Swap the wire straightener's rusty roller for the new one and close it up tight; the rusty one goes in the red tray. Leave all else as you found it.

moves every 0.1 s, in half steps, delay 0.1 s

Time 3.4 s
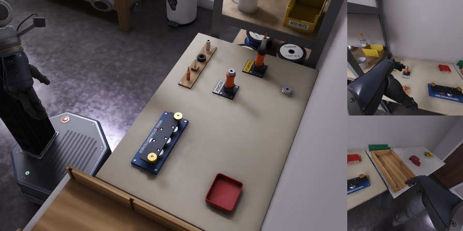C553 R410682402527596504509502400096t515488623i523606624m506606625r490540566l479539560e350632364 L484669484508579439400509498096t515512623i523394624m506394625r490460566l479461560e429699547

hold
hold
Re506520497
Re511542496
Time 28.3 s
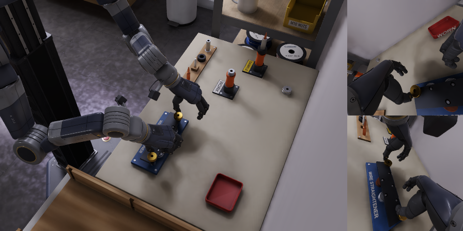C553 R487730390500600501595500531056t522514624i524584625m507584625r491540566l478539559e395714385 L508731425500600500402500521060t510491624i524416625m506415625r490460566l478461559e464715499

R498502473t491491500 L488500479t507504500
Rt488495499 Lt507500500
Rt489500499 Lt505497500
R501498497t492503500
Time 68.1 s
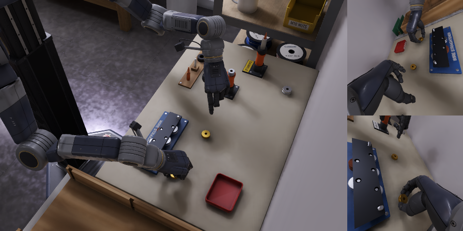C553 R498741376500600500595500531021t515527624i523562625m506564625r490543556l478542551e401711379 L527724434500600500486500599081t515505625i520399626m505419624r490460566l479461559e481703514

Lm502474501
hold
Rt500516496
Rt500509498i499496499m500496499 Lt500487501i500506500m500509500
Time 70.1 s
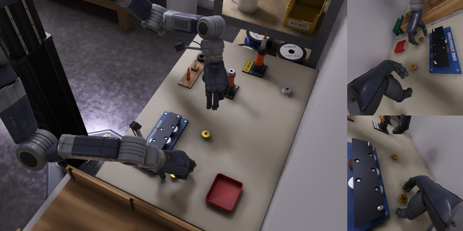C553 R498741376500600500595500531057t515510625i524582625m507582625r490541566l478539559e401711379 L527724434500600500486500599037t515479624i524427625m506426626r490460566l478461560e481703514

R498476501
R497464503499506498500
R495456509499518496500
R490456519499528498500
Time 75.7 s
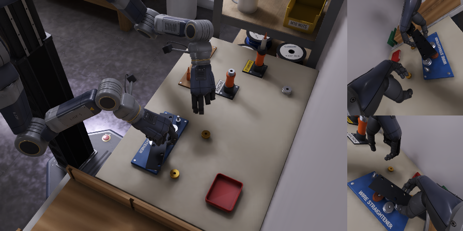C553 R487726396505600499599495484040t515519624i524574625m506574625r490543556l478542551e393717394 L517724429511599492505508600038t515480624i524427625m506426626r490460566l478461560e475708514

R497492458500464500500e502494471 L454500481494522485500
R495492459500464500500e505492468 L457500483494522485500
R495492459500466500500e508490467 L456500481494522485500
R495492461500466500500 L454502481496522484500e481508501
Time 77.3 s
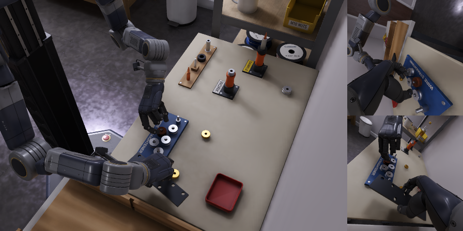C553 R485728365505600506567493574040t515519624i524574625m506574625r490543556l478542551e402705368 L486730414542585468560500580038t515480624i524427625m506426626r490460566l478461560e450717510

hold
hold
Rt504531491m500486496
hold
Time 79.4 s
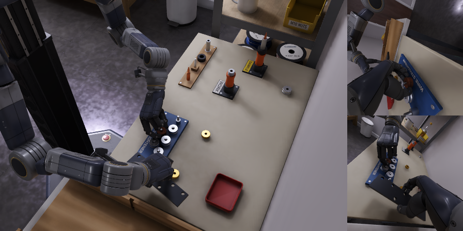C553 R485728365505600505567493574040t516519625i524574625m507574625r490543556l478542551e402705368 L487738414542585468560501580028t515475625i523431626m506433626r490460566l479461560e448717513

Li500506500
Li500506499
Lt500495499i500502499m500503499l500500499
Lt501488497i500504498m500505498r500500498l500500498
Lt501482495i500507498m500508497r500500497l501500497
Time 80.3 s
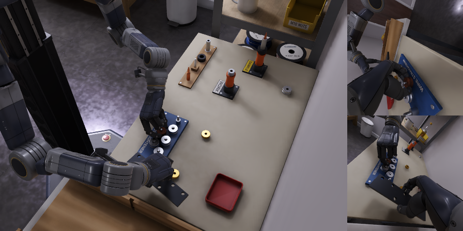C553 R485728365505600505567493574040t516519625i524574625m507574625r490543556l478542551e402705368 L487737414542585468560500580025t515473624i523433625m507433625r490460562l479460556e448717512

L498464501t501486496i499508498m499508497r500500497l500500498
L503460501t501489497i499507498m500506498l500500498
L519468495r500499497l500499498e554492494
L538474483t500487497l500499498e589480504
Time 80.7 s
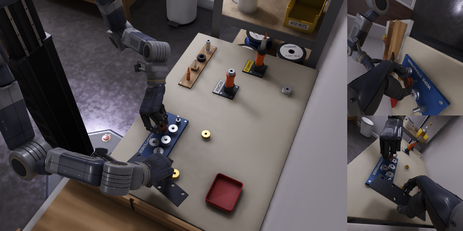C553 R485728365505600505567493574040t516519625i524574625m507574625r490543556l478542551e402705368 L488731414542585468560500580025t515473624i524433625m506433625r490460559l479460554e449717509

R499496503 L557478471t501484496i499508498m500507497
L574486465t501483495i499509498m499508497r499499499l500499499
L582492457499498498500l500499499
L582496451
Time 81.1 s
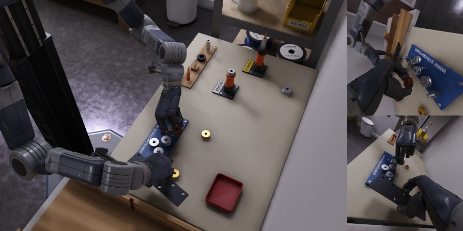C553 R485728365505600505567493574040t516519625i524574625m507574625r490543556l478542551e402705368 L505727405542585469559499580025t515473624i524433625m506434625r490459557l478459552e475709507

L576498447497498499500r500499499
L571498440
L563500430
L556500422500498500500
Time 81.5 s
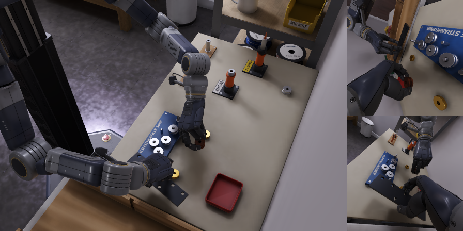C553 R485728365505600505567493574040t516519625i524574625m507574625r490543556l478542551e402705368 L521727391543585469559500581025t515473624i524433625m506434625r490458556l478458551e490700496

L545502418e544450425
L535502413499498498500
L530504413
L527510416
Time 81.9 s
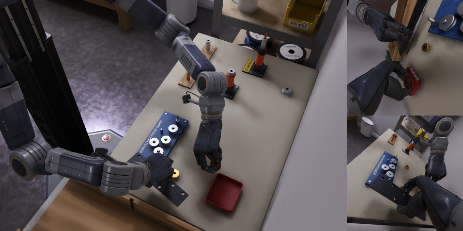C553 R485728365505600505567493574040t516519625i524574625m507574625r490543556l478542551e402705368 L530727372543585470558500582025t515473624i524433625m506434625r490458556l478458551e497689478

Rt502531490i497482495 L522516431499498498500
L515522456
L507522480
hold
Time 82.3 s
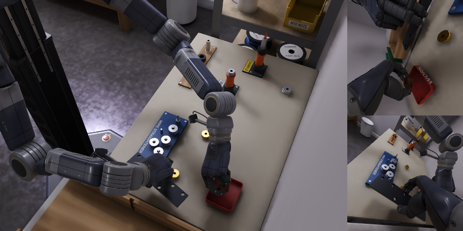C553 R485728365505600505567493574040t516519624i523574625m507574625r490543556l478542551e402705368 L533731360543585470557500582025t515473624i524433625m506434625r490458556l478458551e495684464

L500502506
hold
hold
hold
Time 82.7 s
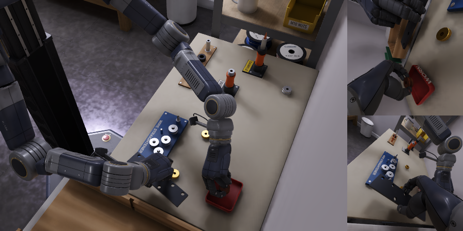C553 R485728365505600505567493574040t516519624i523574625m507574625r490543556l478542551e402705368 L534732360543585470557500582025t515473624i524433625m506434625r490458556l478458551e495684465

L503506501
L508514499
L508522499
L506528500
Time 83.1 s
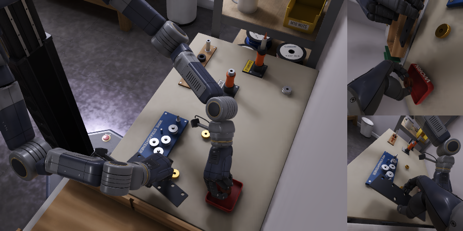C553 R485728365505600505567493574040t516519624i523574625m507574625r490543556l478542551e402705368 L535734359543585470557500582025t515473624i524433625m506434625r490458556l478458551e494683463

L503526501
L499518503
L497508503
hold
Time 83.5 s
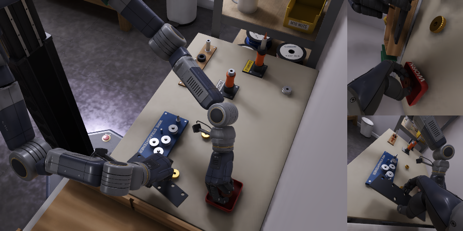C553 R485728365505600505567493574040t516519624i523574625m507574625r490543556l478542551e402705368 L536740359544585470557500582025t515473624i524433625m506434625r490458556l478458551e493683460

hold
Lt500492498i499505499m500504499
Lt500501500i500501500m500501500
Lt500501500i500498500m500498500
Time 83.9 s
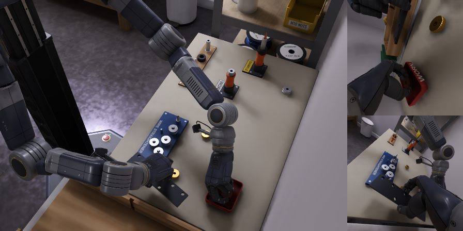C553 R485728365505600505567493574040t516519624i523574625m507574625r490543556l478542551e402705368 L536740359544585470557500582026t515474624i523433625m506433625r490458556l478458551e492683460

Rt501531491m499487496 Lt500502500i500497500m500497500
Lt500502500i500495500m500496500
Lm500497500
Lt500502500i500497500
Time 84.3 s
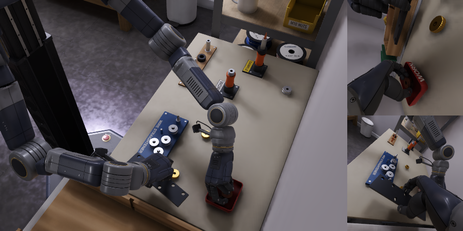C553 R485728365505600505567493574040t514519624i523574625m506574625r490543556l478542551e402705368 L536740359544585470557500582032t515477624i523429625m506430625r490458556l478458551e493683460

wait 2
L497496503i500499500
L497486503
L497472503i500501500r500501502l500501502
L506460515501494502500m500499500r500501504l501502503
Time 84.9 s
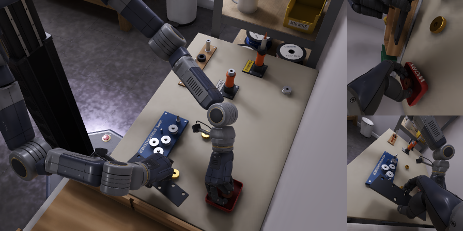C553 R485728365505600505567493574040t514519624i523574625m506574625r490543556l478542551e402705368 L536738359544585470557500582035t515478624i523427625m506429625r490458556l478458551e493683461

L518456534500486506500l501502505
L531462557499478509500r500501506l500501503e527502552
L542476574500472511500
L550486584501468513500r500500504l500500502
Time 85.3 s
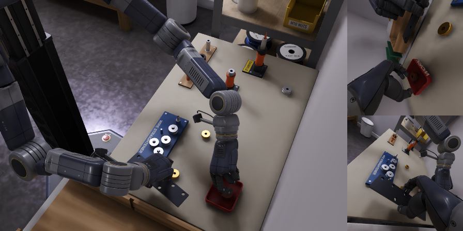C553 R485728365505600506567493574040t514519624i523574625m506574625r490543556l478542551e402705368 L541730367543587475546502589035t515478624i523428625m506428625r490460562l478460556e498684472

L551492585500466511500r500500502
L551494585502466510500r500500502
L551494585501466508500l500500502
L552494585501466508500
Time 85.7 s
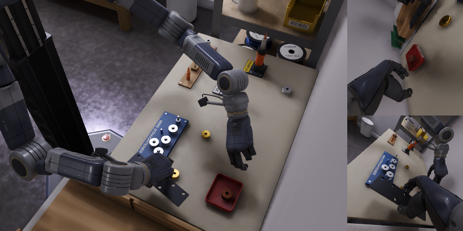C553 R485728365505600505567493574040t514519624i523574625m506574625r490543556l478542551e402705368 L553729386540591487522505598035t515478624i523428625m506428625r490460565l478461558e499688485

L551494585501466508500e506500543
L550494584502466506500l501500501
Rt504531491 L552494583503466503500
L550494584503466503500
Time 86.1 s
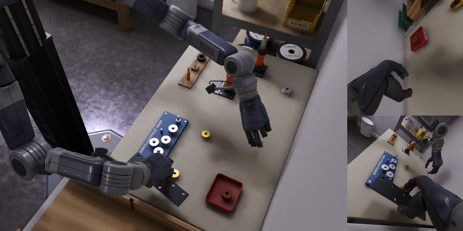C553 R485728365505600505567493574040t514519624i523574625m506574625r490543556l478542551e402705368 L565728405538593498495504600035t515478624i523428625m506428625r490460566l479461559e499689494

L551494585501466504500
L550494584503466501500
L552494583504466500500e505492524
L552494583504466500500e507488523
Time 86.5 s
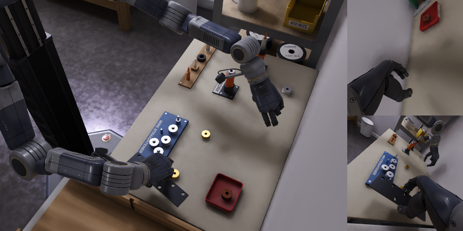C553 R485728365505600505567493574040t515519624i523574625m506574625r490543556l478542551e402705368 L576727424535593509470502595035t515478624i523428625m506428625r490460566l479461560e499689501

L551494585504466499500e505490519
L550496584504466499500e504490516
L550494584505466496500
L550496584505466496500
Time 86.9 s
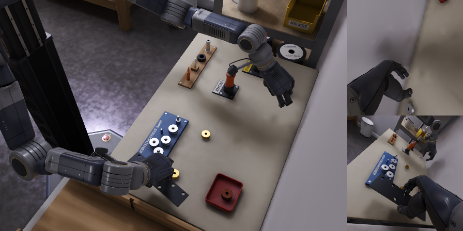C553 R485728365505600505567493574040t515519624i523574625m506574625r490543556l478542551e402705368 L586727440532593518449500586035t515478624i523428625m506428625r490460566l479461560e500687504

L548502578504468494500
L538512565504472494500
L523518543505480496500
L511516522503488497500
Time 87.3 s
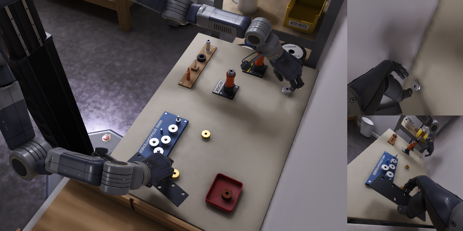C553 R485728365505600505567493574040t515519624i523574625m506574625r490543556l478542551e402705368 L597728458529591529430500571035t515478624i523428625m506428625r490460566l479461560e501686506

L503506507
hold
hold
hold
hold
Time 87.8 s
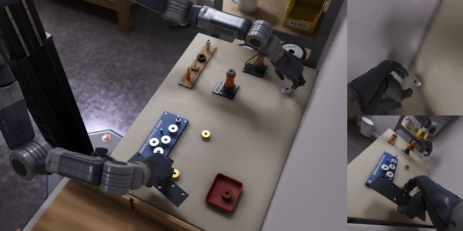C553 R485728365505600505567493574040t515519624i523574625m506574625r490543556l478542551e402705368 L599730460528591531426500567035t515478624i523428625m506428625r490460566l479461560e501686505

hold
L496498500
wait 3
L500510500t500506500i500494500m501495500
L504522500
L504534500
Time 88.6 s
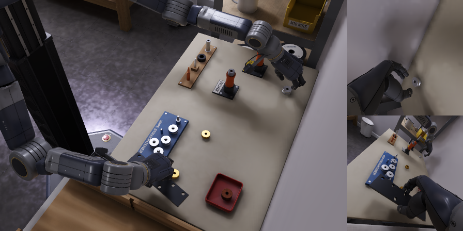C553 R485728365505600505567493574040t515519624i523574625m506574625r490543556l478542551e402705368 L599732460528591532426500567040t515481624i523425625m506425625r490460566l479461560e501686504

L503540501
L498536501
L496526501
L496512501
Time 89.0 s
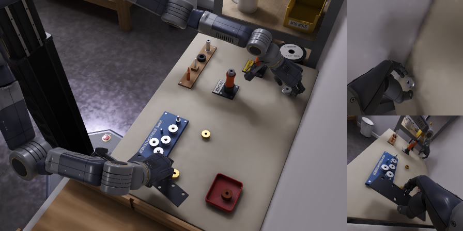C553 R485728365505600505567493574040t515519624i523574625m506574625r490543556l478542551e402705368 L600740460528591531426500567046t515484624i523423625m507423625r490460566l479461560e500688502

Rt502531491i499483495
hold
L498500501i501500500
hold
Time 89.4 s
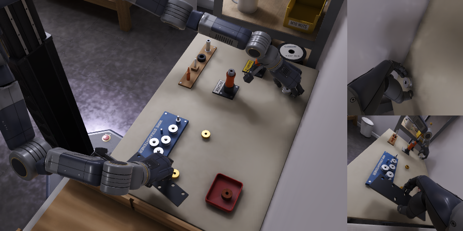C553 R485728365505600505567493574040t515519624i523574625m506574625r490543556l478542551e402705368 L600741460529591531426500567046t515484624i523423625m507423625r490460566l479461560e500688502

Lt500494500i501503500m500505500
Lt500494500i500504500
Lm500505500
Lt500496500i500504500m500505500
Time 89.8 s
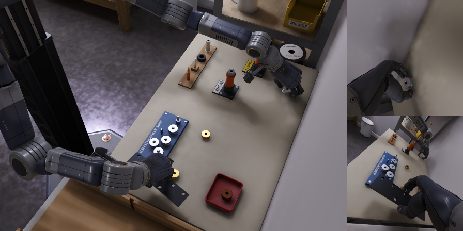C553 R485728365505600505567493574040t514519624i523574625m506574625r490543556l478542551e402705368 L600741460529591531426500567038t515479624i523425625m507427625r490460566l479461560e500688502

Lt500496500i500504500m500505500
Lt500496500i500504500m500506500
Lt500496500i500504500m500506500
Lt500501500i501504500m500501500
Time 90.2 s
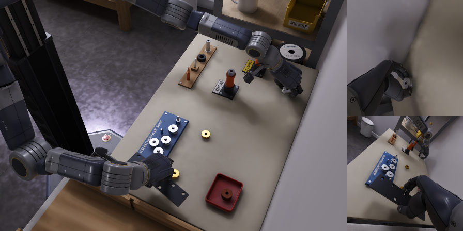C553 R485728365505600505567493574040t514519624i523574625m506574625r490543556l478542551e402705368 L600741460529591531426500567030t515476625i523428625m507433626r490460566l479461560e500688502

Lt500501500i501504500
Li500504500
Li500505500
Li500505500
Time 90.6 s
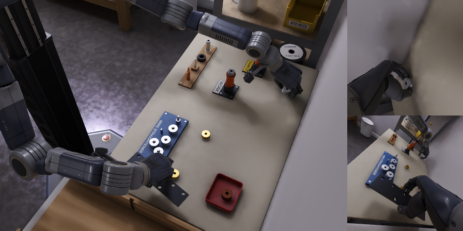C553 R485728365505600505567493574040t514519624i523574625m506574625r490543556l478542551e402705368 L600741460529591531426500567030t515477625i524432625m507433626r490460566l479461560e500688502

Li500505500
Li500505500
Lt501492499i500502499m499504499
Lt501486497i500504498m499506498r500500497l500500498
L497500503t502481495i499506498m499508497
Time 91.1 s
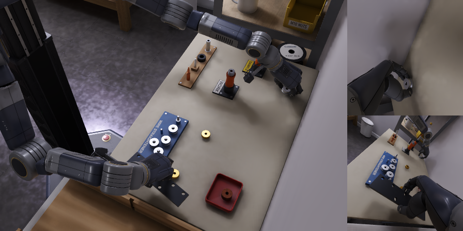C553 R485728365505600505567493574040t514519624i523574625m506574625r490543556l478542551e402705368 L600741460529591531426500567027t515476625i524435625m506434625r490460566l479461559e500688502

L496484501t501483496i499508498r500500497l501500497
L490466497501502502500i499509498m500508497r500500497e506488510
L469454480499514503500t500490498i499507498m500506498r500500497l501500498
L442456462498524507500r500500497l500500498
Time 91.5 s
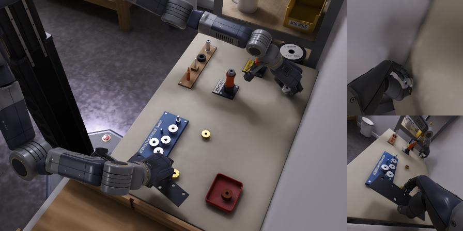C553 R485728365505600505567493574040t514519624i523574625m506574625r490543556l478542551e402705368 L599737459529591531427500569025t515474624i524435625m506434625r490460562l479461556e500687505

L423468451497530510500t501487497m500507498r500500497l500500498
L415476443497534508500t501485496i499507498l500500498
L412482440497534508500t501484496i499508498m500508497r500499497l500499498
L412486440497534508500l500499498
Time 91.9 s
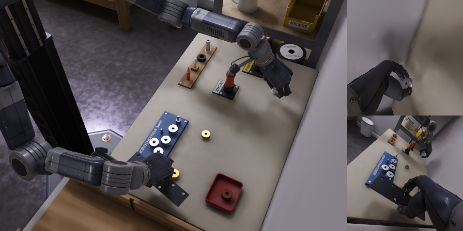C553 R485728366505600505567493574040t514519624i523574625m506574625r490543556l478542551e402705368 L583731448530593522445498584025t515475624i524435625m506435626r490460559l479460554e495692509

L412488440498534507500l500499498e489510504
Rt504531491 L411486442498536505500r499499499
L408486446498536505500
L405488449498534505500
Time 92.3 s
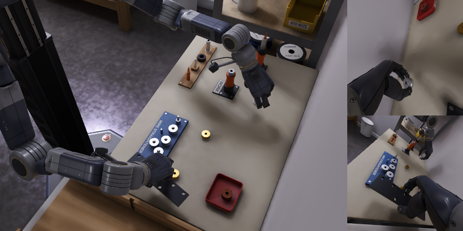C553 R485728365505600505567493574040t515519624i523574625m506574625r490543556l478542551e402705368 L564728435530594513469497595024t515475624i524435625m506435625r490459557l479459552e492696510

L405488454497534503500r500498499l500499499
L403486461496534501500
L401488466496534501500e485512506
L398488471496536501500
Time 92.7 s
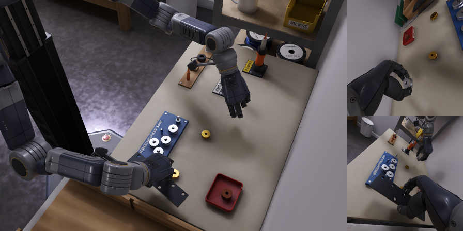C553 R485728365505600505567493574040t515519624i523574625m506574625r490543556l478542551e402705368 L543726424531595503495499600024t515475624i524435625m506435625r490457556l478458551e487700511

L397488478498536501500
L395488483498534501500
L395488485497534499500
L396490487499534496500
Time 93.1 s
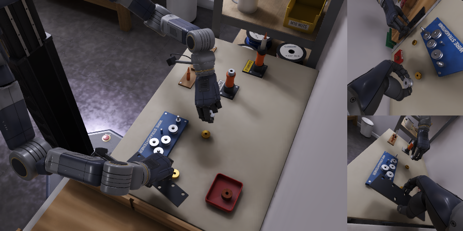C553 R485728365505600505567493574040t515519624i523574625m506574625r490543556l478542551e402705368 L520723419530595492522501598024t515475624i524435625m506435625r490457556l478458551e482704512

L394492488499534496500e482512503
L394498488499534496500e482510503
L401510487498534494500e475516501
L410524490498532494500e470520499
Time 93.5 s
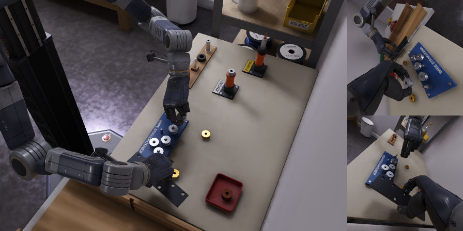C553 R485728365505600505567493574040t515519624i523574625m506574625r490543556l478542551e402705368 L498723415531594483546501589024t515475624i524435625m506435625r490457556l478458551e476707512

L440532494499524496500e471516503
L469534497499516496500e478510504
L487522501499508498500
hold
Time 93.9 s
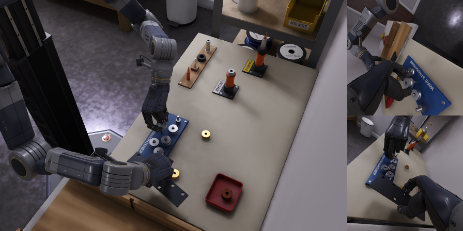C553 R485728365505600505567493574040t515519624i523574625m506574625r490543556l478542551e402705368 L487730414531592477560500580024t515475624i524435625m506435625r490457556l478458551e471710513

hold
hold
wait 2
L499500503
hold
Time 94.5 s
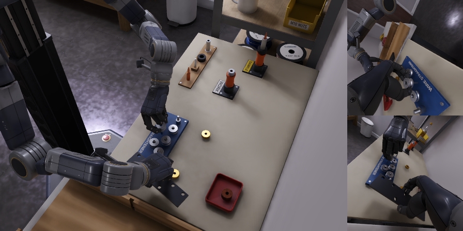C553 R485728365505600505567493574040t515519624i523574625m506574625r490543556l478542551e402705368 L487730414531592477560500580024t515475624i524435625m506435625r490457556l478458551e471710513

hold
L499498503
hold
L499500503
L498504501
L496510501
L496512501
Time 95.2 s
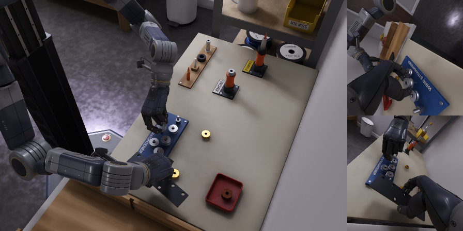C553 R485728365505600505567493574040t515519624i523574625m506574625r490543556l478542551e402705368 L487731414531592477560500580024t515475624i524435625m506435625r490457556l478458551e470710513

L498510501
L498506501
hold
hold
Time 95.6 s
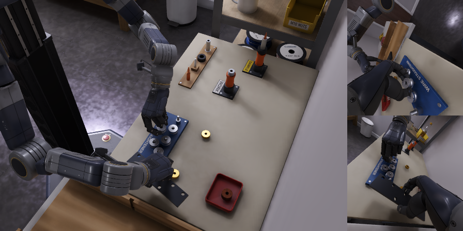C553 R485728365505600505567493574040t515519624i523574625m506574625r490543556l478542551e402705368 L487733413531592477560500580024t515475624i524435625m506435625r490457556l478458551e469711513

L499498503
L499500503i498509497
Rt502531491i499483496 L499508503
L496518501
L499520503
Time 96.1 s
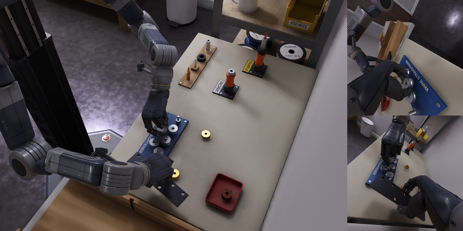C553 R485728365505600505567493574040t515519624i524574625m506574625r490543556l478542551e402705368 L487735414531592477560500580024t515475624i523436625m506435625r490457556l478458551e468711514

L499518503
hold
hold
hold
